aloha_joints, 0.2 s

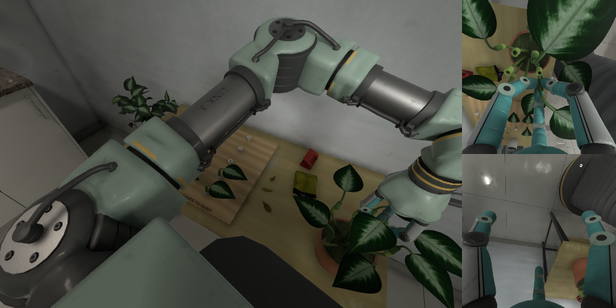R joints 81 98 -94 137 -128 96 111, 252 -431 200, 0 0 -100, 16 99 0, 142, tips 0 -82 147, 71 41 147, -71 41 147. L joints 105 3 -100 96 -104 94 -70, 427 -76 299, -1 -2 -100, -67 -74 2, 6, tips 0 12 146, 9 -5 146, -10 -6 146. Torso joints 394. Base. Head 40 46. Camera 86 48 700, 53 45 -72, 64 -77 0
[1.834, 0.054, -1.743, 1.672, -1.810, 1.637, -1.229, 0.04, 0.000, 0.012, 0.146, 0.009, -0.005, 0.146, -0.010, -0.006, 0.146, 1.409, 1.708, -1.636, 2.395, -2.232, 1.675, 1.929, 1.00, 0.000, -0.082, 0.147, 0.071, 0.041, 0.147, -0.071, 0.041, 0.147, 0.394, 0.000, 0.000, 0.000, 0.698, 0.806]

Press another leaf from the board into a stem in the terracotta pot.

[1.828, 0.055, -1.745, 1.678, -1.816, 1.631, -1.218, 0.00, 0.000, 0.002, 0.141, -0.002, 0.001, 0.139, 0.001, 0.002, 0.140, 1.409, 1.709, -1.636, 2.395, -2.231, 1.675, 1.929, 1.00, 0.000, -0.082, 0.147, 0.071, 0.041, 0.147, -0.071, 0.041, 0.147, 0.394, 0.000, 0.000, 0.000, 0.698, 0.806]
